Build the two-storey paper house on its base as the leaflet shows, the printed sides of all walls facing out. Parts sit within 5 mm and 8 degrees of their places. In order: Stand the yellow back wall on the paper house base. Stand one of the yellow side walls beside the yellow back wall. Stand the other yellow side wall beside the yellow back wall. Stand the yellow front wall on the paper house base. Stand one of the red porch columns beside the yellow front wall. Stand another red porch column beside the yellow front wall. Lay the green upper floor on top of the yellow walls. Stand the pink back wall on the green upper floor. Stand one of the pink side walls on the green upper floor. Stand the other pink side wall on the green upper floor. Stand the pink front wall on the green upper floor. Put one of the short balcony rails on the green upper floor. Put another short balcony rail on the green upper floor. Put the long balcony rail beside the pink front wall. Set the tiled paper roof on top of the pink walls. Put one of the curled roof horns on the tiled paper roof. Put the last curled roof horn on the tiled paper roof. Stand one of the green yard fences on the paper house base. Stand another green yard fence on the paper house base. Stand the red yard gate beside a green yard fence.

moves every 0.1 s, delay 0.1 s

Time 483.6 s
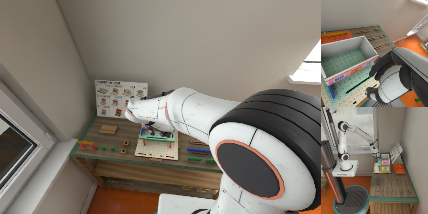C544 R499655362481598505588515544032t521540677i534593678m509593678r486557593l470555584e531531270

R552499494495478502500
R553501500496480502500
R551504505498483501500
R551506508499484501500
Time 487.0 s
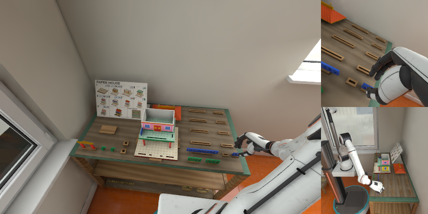C544 R624692355479598503511500599032t521540677i534593678m509593678r486557593l470555584e587548285

R499500499
hold
R500502498t500506500i500495500m500494500
R501506497499500500500
R502511497t500505500i500495500m500494500
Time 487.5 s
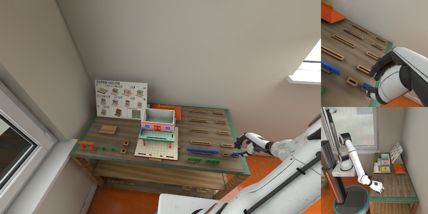C544 R624693354479598503511500599025t522543677i534590678m509590678r486557593l470555584e587548285

R501517498t500505500i500495500m500494500
R500518499t500505500i500495500m500494500
R499513500t500505500i500495500m500494500
R499507500t500505500i500495500m500494500
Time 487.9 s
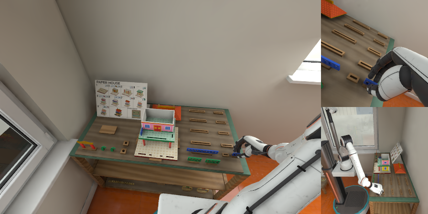C544 R624700353479598502511501599012t522550677i534584678m509582678r486557593l470555584e591552287

Rt500505500i500495500m500494500
Rt500505500i500494500m500494500
Rt499500500i500494500m500499499
Rt500504498i499498499m499497498
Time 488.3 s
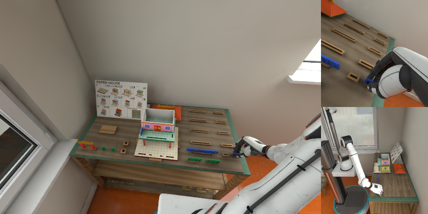C544 R624702354479598502511501599003t522553678i534578679m509577679r486557593l470555584e592553288

Rt501512496i499497498m499494497r500500498l500501498
Rt502520493i498495497m499491496r500500496l501500496
Rt502521493i498492497m499489495r500500496l501501496
Rr500500496l501501496
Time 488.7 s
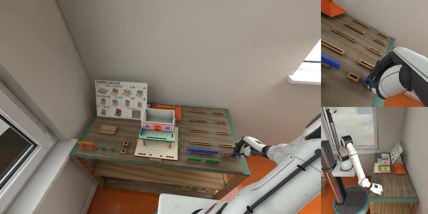C544 R624702354479598502511501599001t522555676i533577678m509577678r486557590l470556582e592553288

Rt502519494r500500496l501501496
Ri498491497r499501496l500501497
Rr499501496l500501497
Rr500501496l500501497
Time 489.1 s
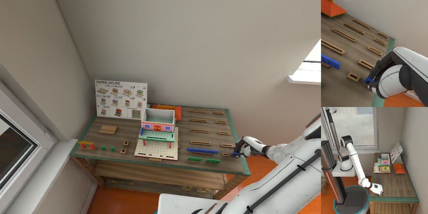C544 R624702354479598502511500599001t522555677i533578678m509577678r486558585l470557577e592553288

R500496499
R500489499r500501497l500501497
R497478500499501500500
R493466502498504500500t501518493r499502498
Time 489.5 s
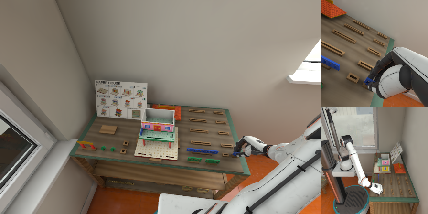C544 R624699353479598502511501599000t522555677i533578678m509576678r486558581l469559573e591552287

R486459505496508501500
R477460509494512502500
R470465511494515503500r500502499
R468471511494516503500
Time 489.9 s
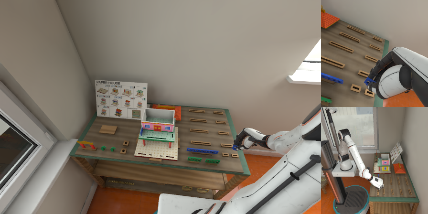C544 R617682356477597499526507596000t522555676i533578678m509576678r486560580l469559573e577542282

R467475510494516503500
R468479509495514503500
R469480508496512503500
R469481506496510502500
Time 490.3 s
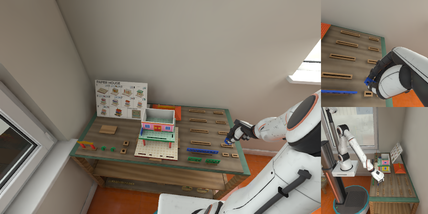C544 R603672361472596498547516587000t522555676i533578678m509576678r486561579l469559572e562534276

R466481505497508501500
R465481504498507500500
R464481503498507500500
R464482502498506499500
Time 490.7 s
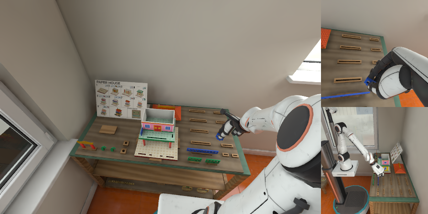C544 R588663363472596498558519579000t522555676i533578678m509576678r486561579l469559572e551531268

R463484500498506498500
R465487499498506498500
R466489499499506499500
R467492498499508499500
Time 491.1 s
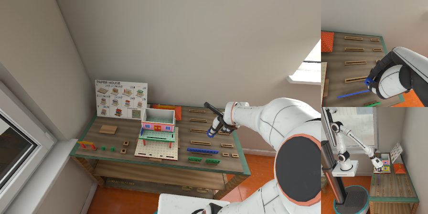C544 R572657364475597498566518573000t522555676i533578678m509576678r486561579l469559572e543529258

R467494498498509498500
R465497498498512498500
R463499498498515499500
R460502498499518499500
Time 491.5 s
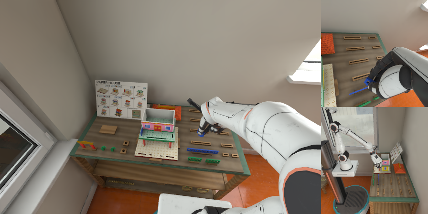C544 R557655363479598501578516561000t522555676i533578678m509576678r486561579l469559572e542529253

R457505498499521499500
R455509499500525498500
R454513502501526498500
R453516504503527496500
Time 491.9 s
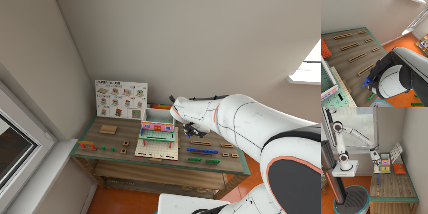C544 R538657363485598509594512530000t522555676i533578678m509576678r486561579l469559572e541529259

R456518506505527494500
R463517507505523494500
R473514506503517495500
R486508503501510498500t500518494i498490496m500490495
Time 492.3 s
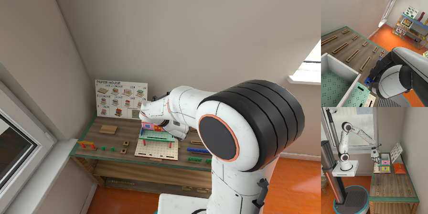C544 R521663367500598521600501495000t522555676i533578678m509576678r486561579l469559572e529534279

hold
hold
hold
hold
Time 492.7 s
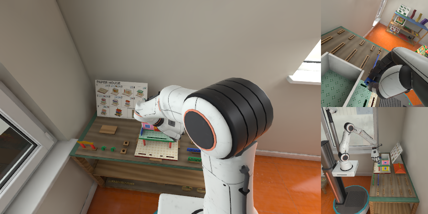C544 R519665367503598521599500489000t521555676i533577678m510576678r486561579l469559572e524537285

hold
R502500499
R503500500
hold
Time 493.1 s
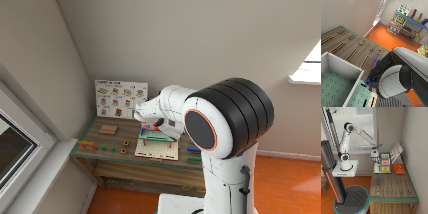C544 R519665367502598521599500489000t521555676i533577678m510576678r486561579l469559572e524536285

hold
R501504506499499500500
R502508512497498499500
R502506510
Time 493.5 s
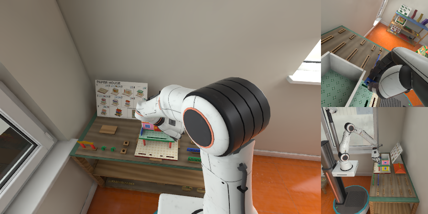C544 R520666370502598519600500490000t521555676i533577678m510576678r486561579l469559572e524537286

hold
hold
hold
hold
